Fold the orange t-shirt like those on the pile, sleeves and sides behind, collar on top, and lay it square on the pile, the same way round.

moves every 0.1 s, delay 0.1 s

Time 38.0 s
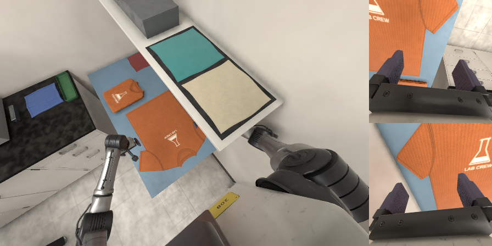C569 R528712334500600500418500442094e592647287 L416693284500600500418500443094e415642202 E465569

hold
B496500500
B487500500
B474500500
B461500500
B450500501
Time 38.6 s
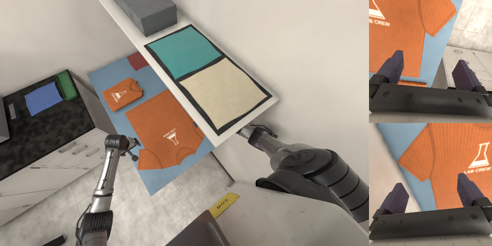C569 R528712334500600500418500443094e592647287 L416693284500600500418500443094e415642202 E465569

B442500501
B437500501
B435500500
B435500500
B439500500
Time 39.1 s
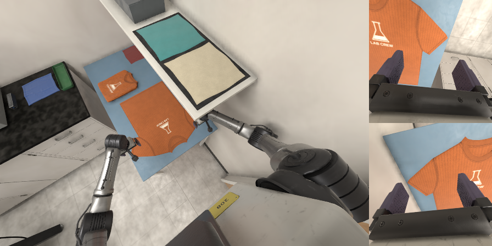C569 R528712334500600500418500442094e592647287 L416693283500600500418500443094e415642202 E465569

B445500501
B455500501
B466500500
B478500500
B490500500
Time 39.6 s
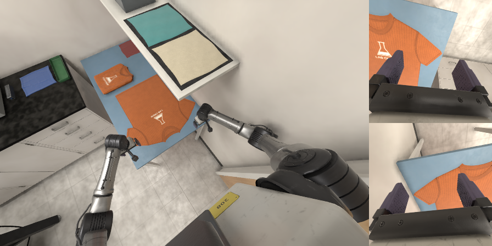C569 R528712334500600500418500442094e592647287 L416694283500600500418500443094e415642202 E465569

B499500504
B502500509
B501500517
B499500524
B499500531
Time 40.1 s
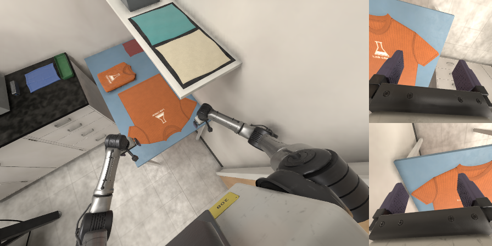C569 R528712334500600500418500442094e592647287 L416693284500600500418500443094e415642202 E465569

B499500537
B500500543
B500500549
B500500555
B500500561
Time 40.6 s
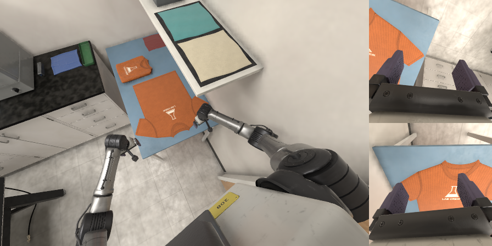C569 R528712334500600500418500442094e592647287 L416693284500600500418500443094e415642202 E465569

B500500565
B500500570
B500501574
B500500578
B500500581
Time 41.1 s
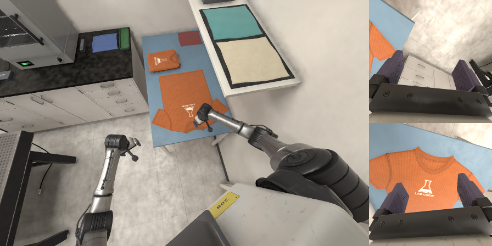C569 R528713334500600500418500442094e592647287 L415693283500600500418500443094e415642202 E465569

B500500584
B500500585
B500500587
B500500587
B500500587
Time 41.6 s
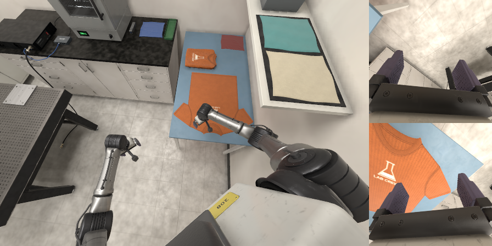C569 R528712334500600500418500442094e592647287 L416693284500600500418500443094e415642202 E465569

B500500587
B500500587
B500500586
B500500583
B500500580
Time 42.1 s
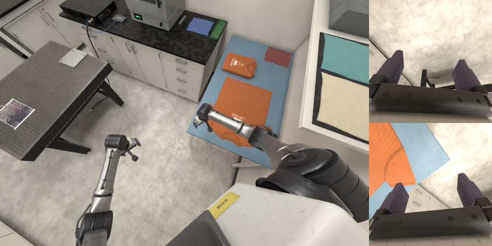C569 R528712334500600500418500442094e592647287 L416693284500600500418500443094e415642202 E465569

B500500577
B500500574
B500500570
B500500565
B500500560
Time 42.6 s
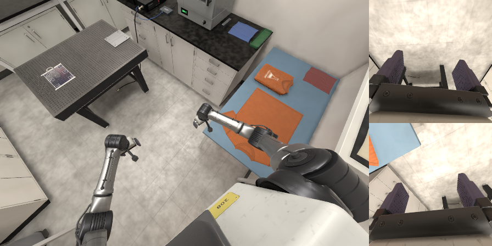C569 R528712334500600500418500442094e592647287 L416693284500600500418500443094e415642202 E465569

B500500554
B500500548
B500500543
B500500537
B500500530
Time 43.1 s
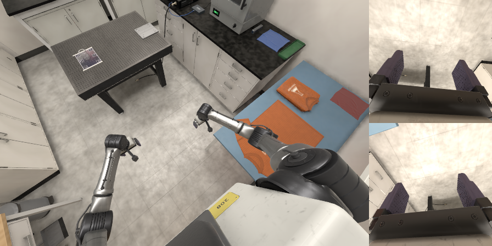C569 R528712334500600500418500442094e592647287 L416693283500600500418500443094e415642202 E465569

B500500522
B500500516
B500500509
hold
hold
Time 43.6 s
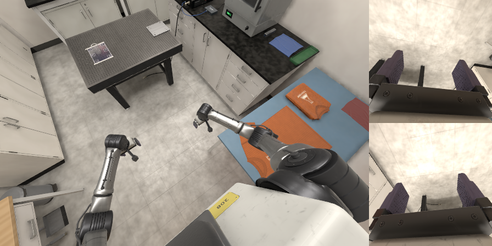C569 R528712334500600500418500442094e592647287 L416693284500600500418500443094e415642202 E465569

R503500496500497500477 L502502494500503500477
R505501492500494500500 L503503487500506500500
R508502488500492500500 L505505480500509500500
R509502486500490500500 L505506479500510500500
R510501485500489500500 L506507476500511500500
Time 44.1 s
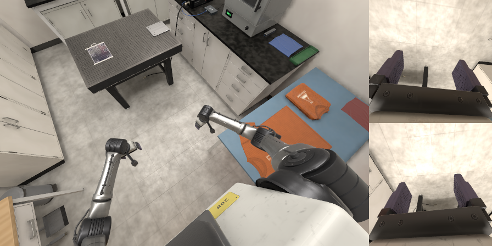C569 R531713330500600500425500434073e596646285 L417695277500600500412500452087e414643195 E465569

R511502483500488500500 L506508474500513500500
R512502482500486500500 L506508471500514500500
R512502480500485500500 L507508469500515500500
R513502480500485500500 L508509467500515500500
R514503479499484500500 L508509466500516500500
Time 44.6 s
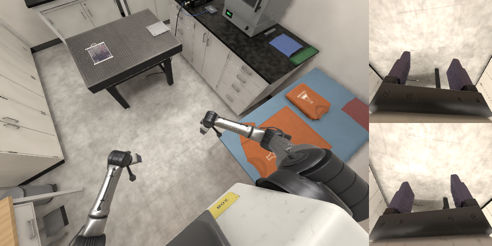C569 R537714320500600501444500417071e605642283 L421699261500600501403500476071e410642181 E465569

R515503478499483500500 L509510464499517500500
R515502477500483500500 L509510463499518499500
R515502476500483500500 L509510463500518499500
R516502476500482500500 L508510462500518500500
R516503475500482500500 L509511461500518500500
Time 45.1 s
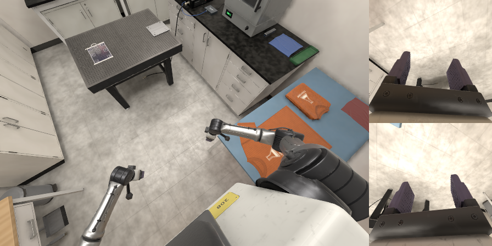C569 R545715308500600500473500404071e615637281 L426704242500600500400500509071e407638165 E465569

R516503475500482500500 L509511461500519500500
R516503475500482500500 L509510461500519500500
R516502476500482500500 L509510461500518500500
R516502477500483500500 L509510462500518500500
R515502477499483500500 L509510462500518500500
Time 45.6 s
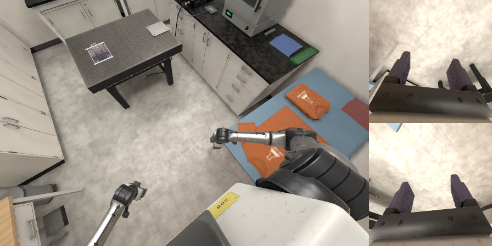C569 R553716295500600500505500400071e623630280 L430710221500600501409500542071e404631151 E465569

R515503477499483500500 L509510464499517500500
R514502478500483500500 L508509465499517500500
R514502479500484500500 L508509467500516500500
R513502480500486500500 L507509467500515500500
R512502481500487500500 L507508471500514500500
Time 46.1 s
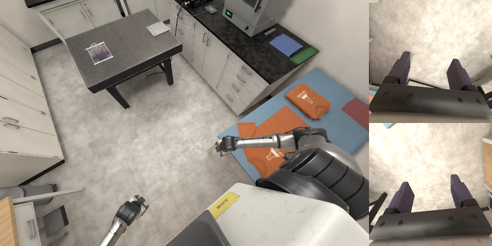C569 R561718284500600500534500406071e628625280 L435715203500600500426500567071e403625142 E465569

R511502483500487500500 L507507473500513500500
R510502485500488500500 L506506475500512500500
R509502486500490500500 L505506477500511500500
R508501487500491500500 L504505481500509500500
R506500491500493500500 L504504485500507500500
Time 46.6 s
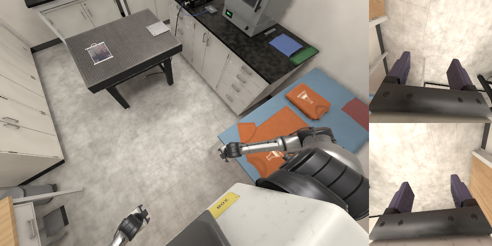C569 R566718276500600500552500415071e631623279 L438718191500600500441500581071e402621137 E465569

R503500495500496500500 L503503491500504500500
hold
L499500500
R500500500
hold
B500497501
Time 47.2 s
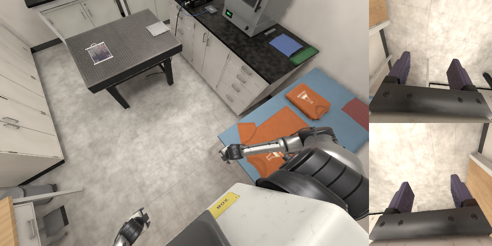C569 R567718274500600500555500417071e631622279 L438719188500600500444500583071e403621136 E465569

B500492501
L501500501 B500486500
B499481499
B499475500
B500469500
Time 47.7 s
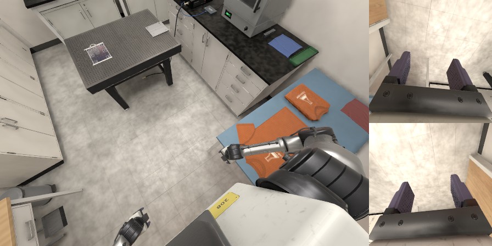C569 R567719274500600500555500417071e633622280 L438719188500600500444500583071e404621137 E465569

B500464500
B499459500
B499455500
R501500500 B499450500
B499445500
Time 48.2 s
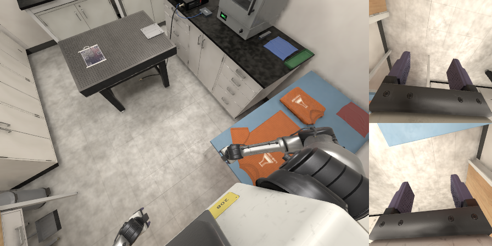C569 R567719274500600500555500417071e634622280 L438719188500600500444500583071e405621137 E465569

B499441500
B498438500
B498435500
B499432500
B499429500
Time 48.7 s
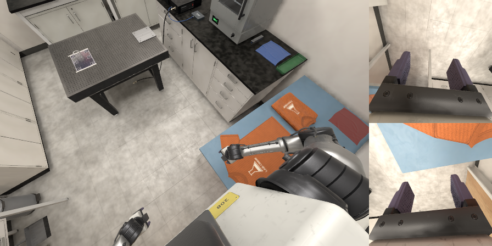C569 R567719274500600500555500417071e634622281 L438719188500600500444500583071e406621138 E465569

B498427500
B498425500
B499424500
B499423500
B498423500
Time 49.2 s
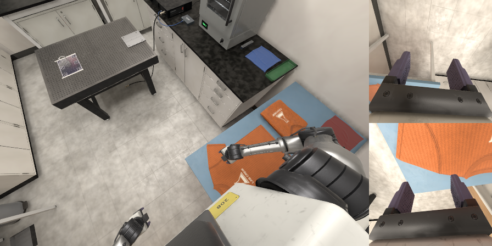C569 R567719274500600500555500417071e635623281 L438719188500600500444500583071e406621138 E465569

B498423500
B499424500
B499425500
B498426500
B498427500
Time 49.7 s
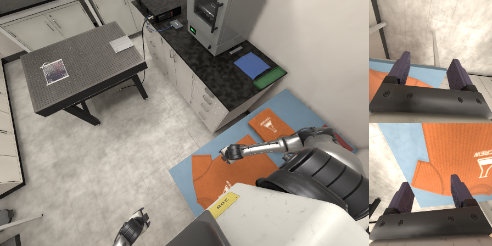C569 R567719274500600500555500417071e635623281 L438719188500600500444500583071e406621138 E465569

B499430500
B499433500
B498436500
B498439500
B499442500
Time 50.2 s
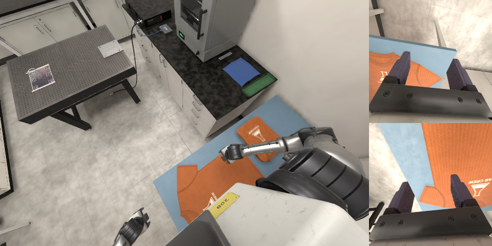C569 R567719274500600500555500417071e634622280 L438719188500600500444500583071e405621138 E465569

B499447500
B499451500
B499456500
B499461500
B500466500
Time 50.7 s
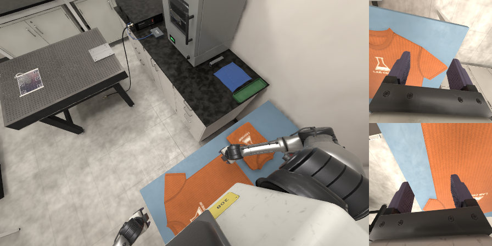C569 R567719274500600500555500417071e633622280 L438719188500600500444500583071e404621137 E465569

B500471500
B499476500
B499482500
B500488500
B500494500
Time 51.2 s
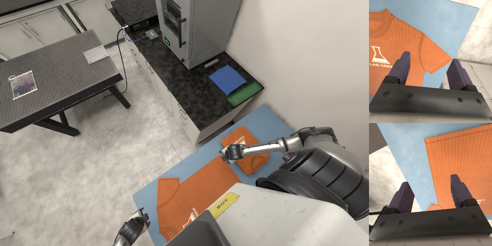C569 R567719274500600500555500417071e632622279 L438719188500600500444500583071e403621136 E465569

hold
hold
hold
hold
hold
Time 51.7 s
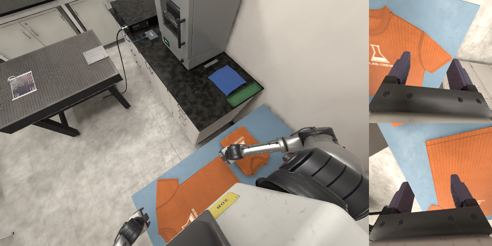C569 R567719274500600500555500417071e631622279 L438719188500600500444500583071e403621136 E465569

R500503500 L500503500
R500509500e500509500 L500509500e500509500
R500518500e500518500 L500518500e500518500
R500524500e500524500 L500524500e501524500
R500526500e499524499 L500526500e501524501
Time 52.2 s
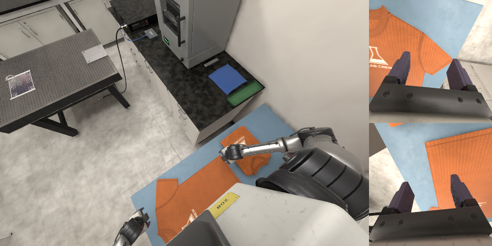C569 R567719274500600500555500417071e631623278 L438720188500600500444500583071e403621136 E465569

R500524500e499523499 L500524500e501523501
R500522500e500522500 L500522500e500522500
R500519500e501520501 L500518500e499520499
R500512500e502515502 L500512500e498515499
hold
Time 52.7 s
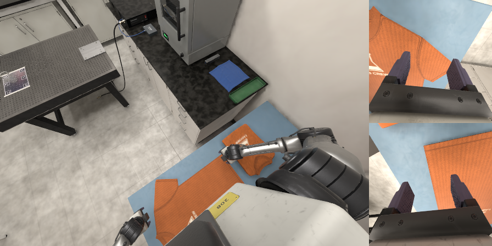C569 R567719274500600500555500417071e631623279 L438719188500600500444500583071e403621136 E465569

hold
L500500500
hold
hold
R503505497 L503505497
R506510494 L506510495
